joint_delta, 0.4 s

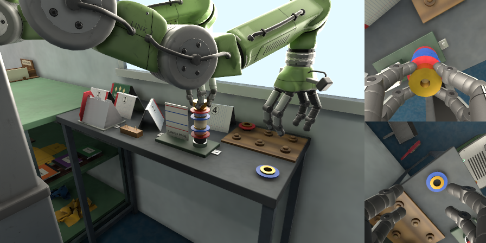R joints 21 -30 82 55 128 138 -42, 431 -331 135, 0 0 -100, -85 52 0, 58, tips 19 -37 147, 18 37 147, -18 37 147, -18 -37 147. L joints -39 -19 95 23 43 -124 146, 414 -71 151, 0 -1 -100, -43 -90 0, 20, tips 19 18 146, 18 -19 146, -18 -19 146, -18 19 146. Torso joints 813. Base. Camera -160 -495 384, 70 61 -38, 65 -76 -3

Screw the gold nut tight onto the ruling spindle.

R500499500500500500500500t500500500i500500500m500500500r500500500 L499512449563528454050484t499479490i500531485m500529486r500471486 B500500500
